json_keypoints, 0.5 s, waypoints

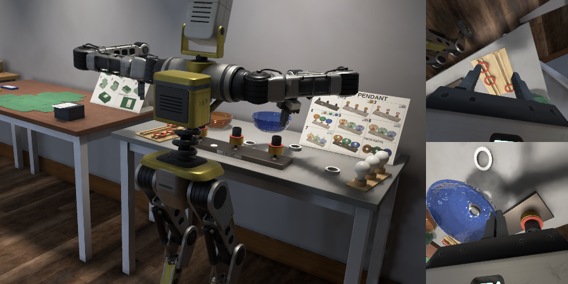R 432 -159 148, 13 22 -97, -49 -83 -25, 2. L 250 470 196, 0 0 -100, 66 75 0, 67. Base. Camera -1179 -831 599, 81 51 -30, 54 -84 5
{"right": {"points": [416.5, -184.4, 263.8, 437.8, -149.4, 150.5, 427.0, -167.7, 144.9]}, "left": {"points": [250.0, 470.1, 316.4, 278.5, 502.3, 196.3, 221.3, 437.2, 196.5]}, "base": [0.0, 0.0, 0.000]}

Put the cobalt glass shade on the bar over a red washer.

{"right": {"points": [290.5, -278.3, 313.8, 309.1, -242.2, 200.4, 300.4, -259.5, 195.2]}, "left": {"points": [249.7, 469.8, 316.6, 278.3, 502.1, 196.5, 221.1, 437.0, 196.7]}}
